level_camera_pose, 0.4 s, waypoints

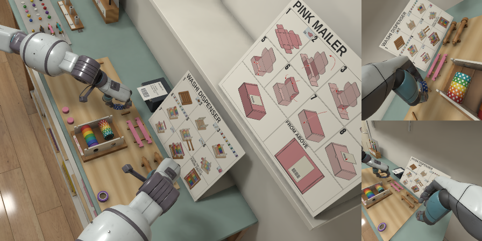R 87 1093 599, -24 95 20, 64 0 77, 26, tips 21 35 153, 30 81 155, 6 81 155. L -55 1281 1036, 1 97 25, -100 1 2, 19, tips 21 -30 153, 23 -85 155, 9 -55 79. Base. Camera 1388, 12 79 61, 99 -16 0
R522773400476595520564500577026t500500500i500500500m500500500 L486820509501597525400501502019t500500500i500500500m500500500 B500500500

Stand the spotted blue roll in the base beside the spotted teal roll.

R522773400476595520563500577026 L483818489505598481403500475004t501486497i502514497
